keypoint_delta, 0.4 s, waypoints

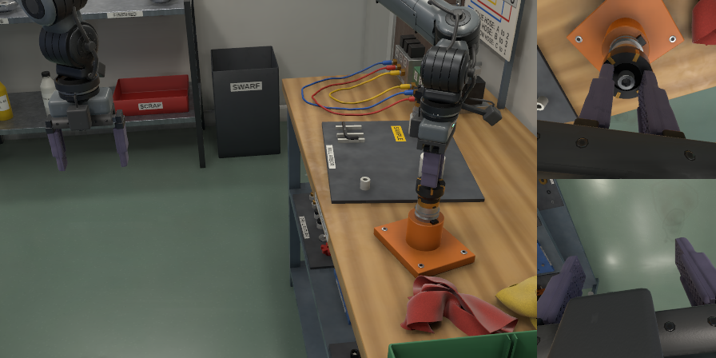R -317 511 919, 0 100 0, -100 0 -10, 94. L 287 591 971, 0 100 0, -43 0 -90, 27. Base. Camera 764, -1 52 85, 100 3 0

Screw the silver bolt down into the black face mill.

R500500500 L500500500540500500461500501 B500499500
